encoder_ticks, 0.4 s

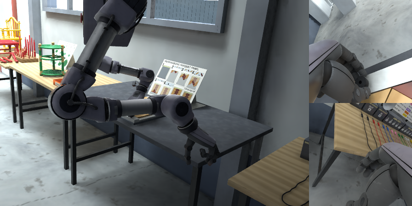R joints -37 21 129 7 -54 16, 292 -331 145, 0 0 -100, 100 0 0, 56, tips 15 11 124, 24 82 125, 5 82 125, -11 40 66, -27 38 59. L joints -22 33 103 60 -103 -128, 176 382 48, 0 0 -100, 72 69 0, 19, tips 15 -30 124, 22 -63 125, 5 -64 125, -12 -43 55, -28 -40 51. Torso joints 610. Base. Camera -79 -1129 613, 23 92 -30, 97 -22 7
1628,2287,3516,2127,1428,2232,56,15,11,124,24,82,125,5,82,125,-11,40,66,-27,38,59,1800,2426,3224,2730,875,588,19,15,-30,124,22,-63,125,5,-64,125,-12,-43,55,-28,-40,51,610,0,0,2048

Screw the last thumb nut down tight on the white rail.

1627,2289,3516,2127,1429,2233,56,15,11,124,23,82,125,5,82,125,-11,40,66,-27,38,59,1662,2575,3256,2958,1257,912,20,15,-29,124,22,-65,125,5,-65,125,-12,-43,56,-28,-40,50,610,0,0,2048
